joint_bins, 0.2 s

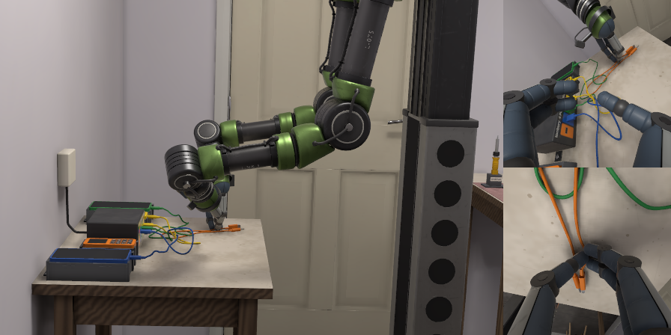R joints 1 -2 83 38 -97 66, 408 -157 838, -1 2 -100, 38 -93 -2, 0, tips 0 -7 147, 12 4 147, -12 5 148. L joints 6 4 76 43 -109 -55, 457 55 955, 16 -95 -27, -75 7 -65, 24, tips 0 21 129, 12 -20 131, -12 -20 131. Torso joints 788. Base. Camera 394 1845 1347, -4 -98 -17, -100 3 3

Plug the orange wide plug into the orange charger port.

128 127 131 128 126 129 0 128 128 128 128 128 128 128 128 128 128 128 128 128 128 128 49 128 128 128 128 128 128 128 128 128 128 128 128 128
